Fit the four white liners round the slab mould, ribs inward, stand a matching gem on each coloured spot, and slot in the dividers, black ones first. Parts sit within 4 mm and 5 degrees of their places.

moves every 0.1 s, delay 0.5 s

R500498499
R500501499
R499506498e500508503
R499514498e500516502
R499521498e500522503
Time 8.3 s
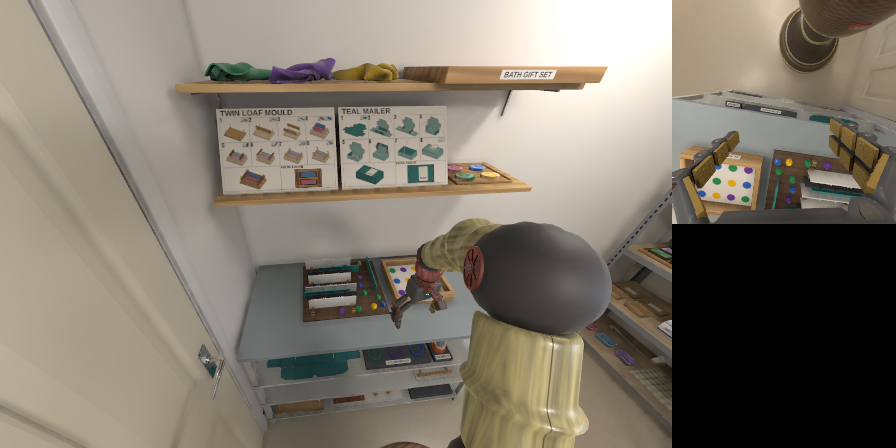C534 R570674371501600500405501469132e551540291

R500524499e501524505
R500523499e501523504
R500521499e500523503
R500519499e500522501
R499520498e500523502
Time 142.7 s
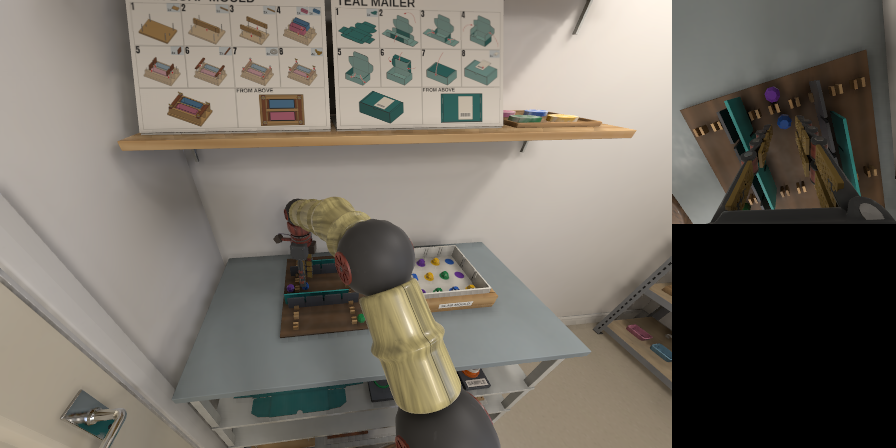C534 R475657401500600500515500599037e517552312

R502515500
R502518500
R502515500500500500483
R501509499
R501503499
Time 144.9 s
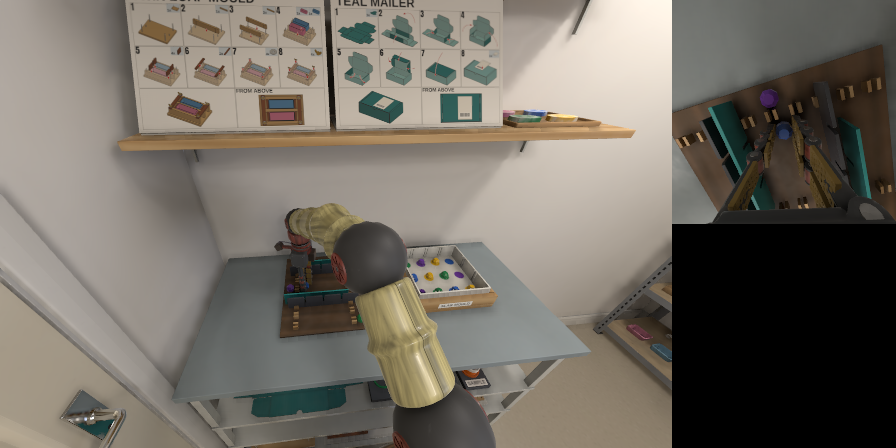C534 R475665402500600500515500599026e516555314

R503456499500499500500
R510454501500495500500
R522460504500489500500
R540476507499479501500
R556491511499470501500
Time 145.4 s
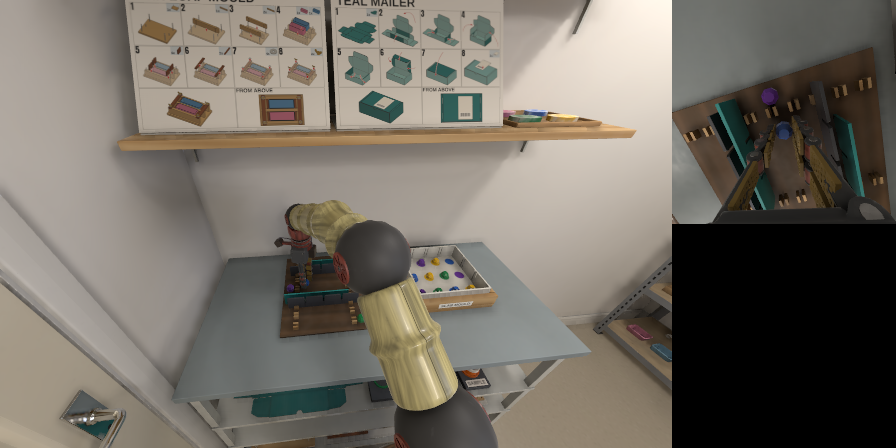C534 R475660402500600500515500599026e517554313

R564501513500466500500
R565501513501465500500
R564500512501465499500
R564500512501465499500
R564500512501465499500
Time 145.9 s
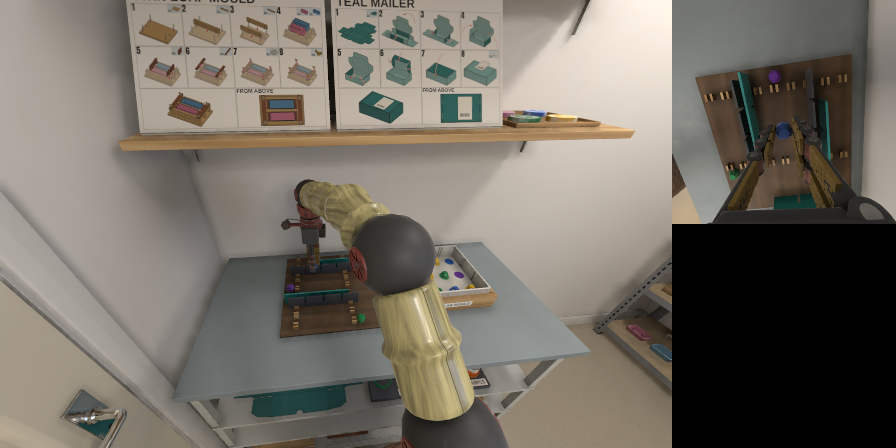C534 R487642404500600500493500600026e523548309

R564500513500464500500
R564500513500464500500
R564501513501465499500
R563500512502465499500
R563500512501465499500
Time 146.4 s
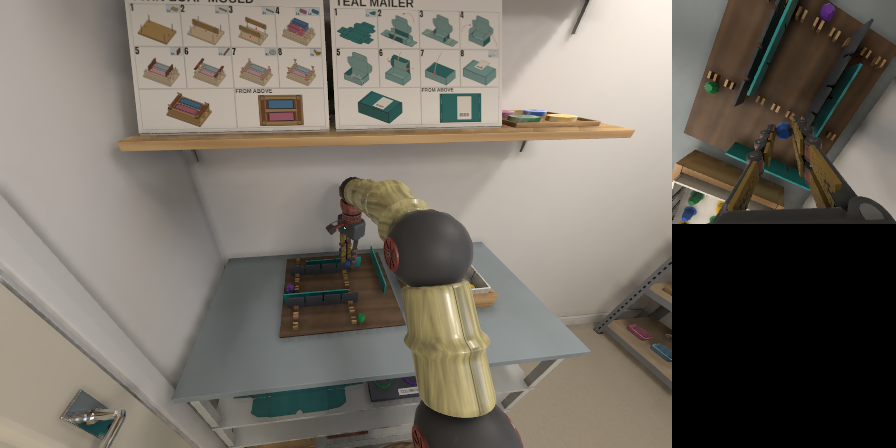C534 R519643411499600500436500577026e534547310

R563500512501465499500
R563501512501465499500
R562500512501464500500
R562500512501464500500
R562500512501465499500
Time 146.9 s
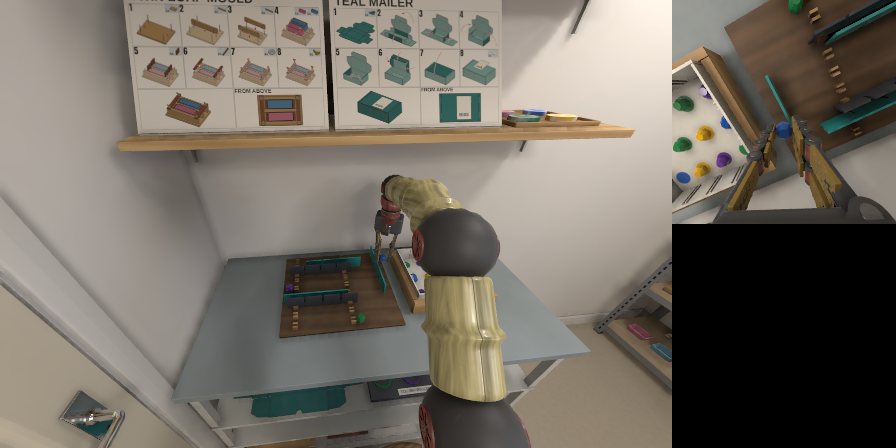C534 R552644417499600500403499525026e545550315

R562500512501465499500
R562499512501465499500
R561500511501465499500
R556500510502468499500
R548500509501472499500
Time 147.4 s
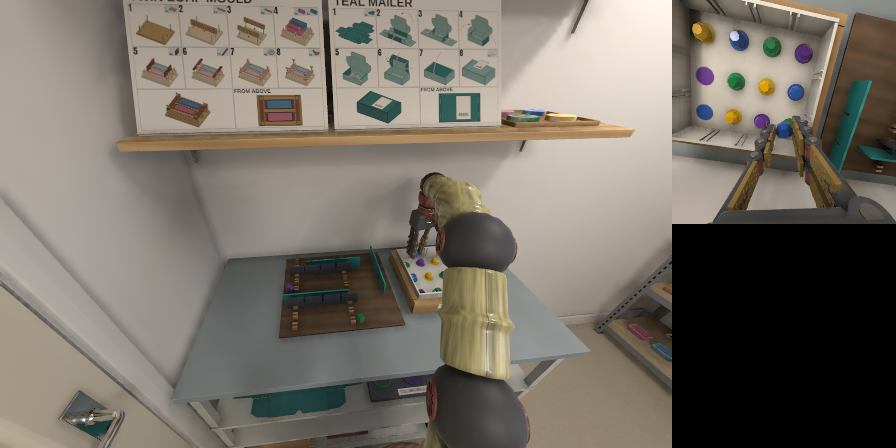C534 R585645424499600500407499462026e558556323

R534499506501480499500
R522499504501487499500
R510498501501493499500
hold
hold
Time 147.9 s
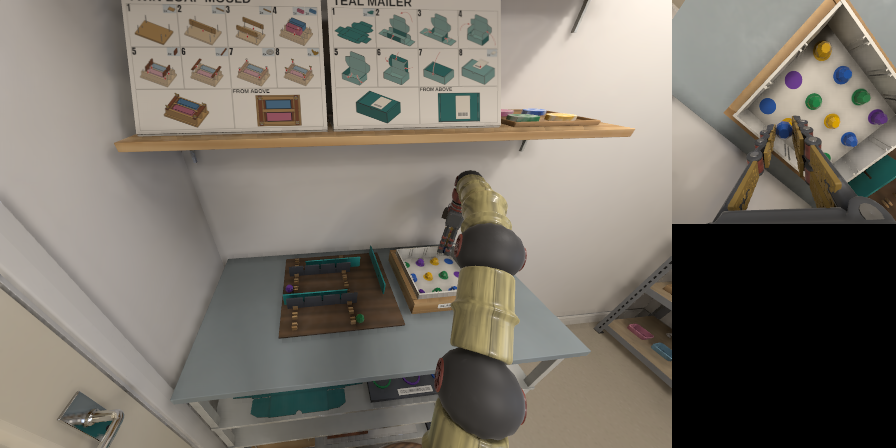C534 R615646430499600500444499417026e574568332

hold
R499498499
hold
R498498498
R497498498
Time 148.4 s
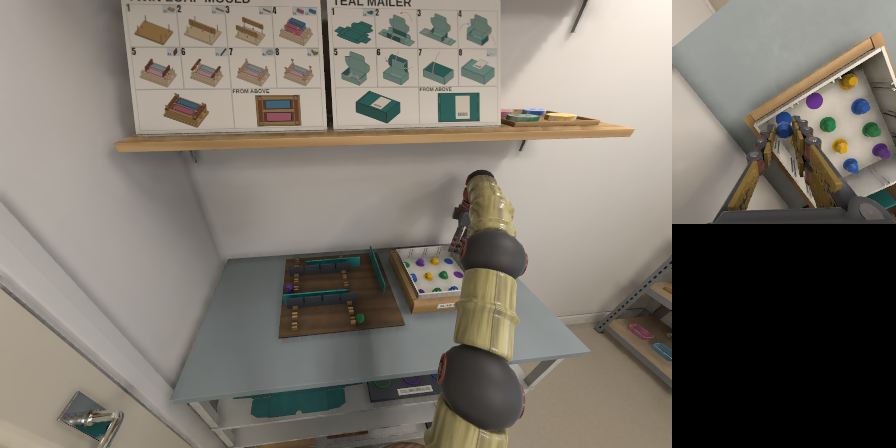C534 R624646432500600500459500409026e579575336

hold
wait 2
R499511499
R499525500
R499534500
R499530499
